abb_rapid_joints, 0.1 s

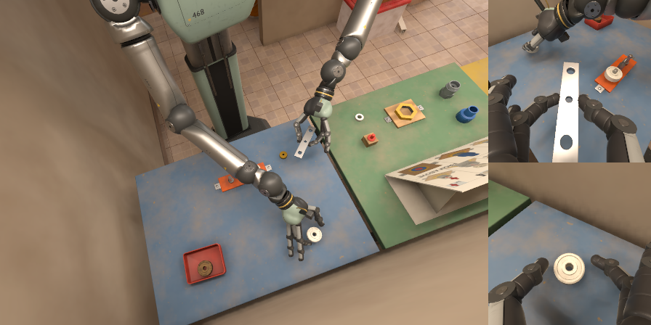R joints 30 3 -31 61 -8 -33 105, 764 -20 46, 74 29 -61, 42 -90 10, 58, tips 0 -38 145, 23 100 131, 0 37 147, -23 103 129. L joints 50 65 -88 120 -10 -13 150, 496 107 136, 48 -66 -58, -81 -58 0, 20, tips 0 19 145, 23 -78 145, 0 -19 146, -23 -78 145. Torso joints 858. Base. Camera 799 -196 903, -40 9 -91, 45 88 -11
T_ROB_R: MoveAbsJ [29.9,3.4,-31.3,61.3,-7.5,-32.7,104.5], vmax, fine, tool0;
T_ROB_R: g_MoveTo 57.7;
T_ROB_R: Set_thumb [0.0,-38.4,145.0];
T_ROB_R: Set_index [23.0,100.3,131.3];
T_ROB_R: Set_middle [0.0,37.0,146.5];
T_ROB_R: Set_ring [-23.0,102.5,129.2];
T_ROB_L: MoveAbsJ [49.7,64.7,-87.5,120.0,-10.0,-13.0,150.5], vmax, fine, tool0;
T_ROB_L: g_MoveTo 20.2;
T_ROB_L: Set_thumb [0.0,18.8,144.7];
T_ROB_L: Set_index [23.0,-77.8,144.8];
T_ROB_L: Set_middle [0.0,-19.0,146.1];
T_ROB_L: Set_ring [-23.0,-77.8,144.8];
Set_torso [857.9];
Set_base [0.0,0.0,0.0];

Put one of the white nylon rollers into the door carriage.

T_ROB_R: MoveAbsJ [30.1,2.7,-31.6,57.9,-6.7,-30.0,103.8], vmax, fine, tool0;
T_ROB_R: g_MoveTo 62.0;
T_ROB_R: Set_thumb [0.0,-41.3,145.0];
T_ROB_R: Set_index [23.0,102.6,129.0];
T_ROB_R: Set_middle [0.0,38.9,146.5];
T_ROB_R: Set_ring [-23.0,102.6,129.1];
T_ROB_L: MoveAbsJ [49.7,64.8,-87.5,120.0,-10.0,-13.0,150.5], vmax, fine, tool0;
T_ROB_L: g_MoveTo 5.2;
T_ROB_L: Set_thumb [0.0,4.2,138.7];
T_ROB_L: Set_index [23.0,-77.4,145.0];
T_ROB_L: Set_middle [0.0,3.6,136.7];
T_ROB_L: Set_ring [-23.0,-77.8,144.7];
Set_base [0.1,0.1,0.0];
